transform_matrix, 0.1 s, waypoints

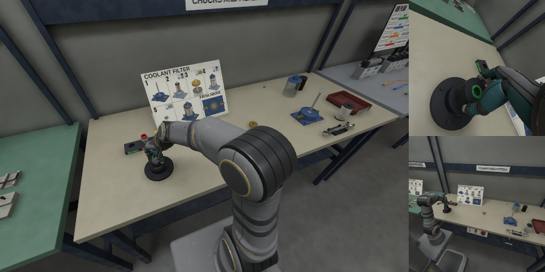R 457 163 76, -1 -1 -100, 81 59 -2, 52, tips 12 9 105, 20 75 107, 5 72 105. Base. Camera 14 129 608, 65 -26 -71, -37 -93 0
matrix: -0.590 0.807 -0.012 0.457 0.808 0.590 -0.009 0.163 0.000 -0.015 -1.000 0.076; gripper: 0.052; thumb: 0.012 0.009 0.105; index: 0.020 0.075 0.107; middle: 0.005 0.072 0.105
base: 0.000 0.000 0.000

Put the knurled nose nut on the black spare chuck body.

matrix: -0.071 0.997 -0.007 0.458 0.997 0.071 -0.001 0.164 0.000 -0.007 -1.000 0.075; gripper: 0.038; thumb: 0.014 0.031 0.101; index: 0.020 0.073 0.108; middle: 0.005 0.056 0.101
base: 0.000 0.001 0.000
